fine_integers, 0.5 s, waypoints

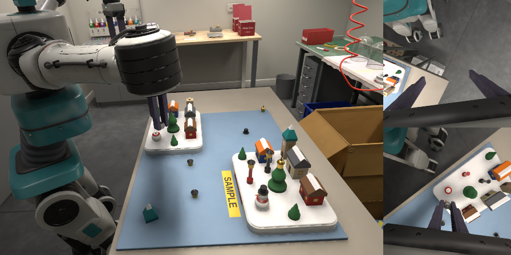R 303 -247 107, 0 -1 -100, 98 21 0, 19. L 373 235 263, 0 0 -100, 0 100 0, 128. Base. Camera 42 -856 473, 45 74 -51, 83 -55 -6
30295,-24682,10692,19660,24457,-61,1931,37286,23488,26327,1,-31415,-6,12800,0,0,0

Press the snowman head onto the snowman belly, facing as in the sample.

29439,-21409,8994,14306,28006,-60,0,37299,23480,26365,-3,-31417,5,12800,-7,3,0
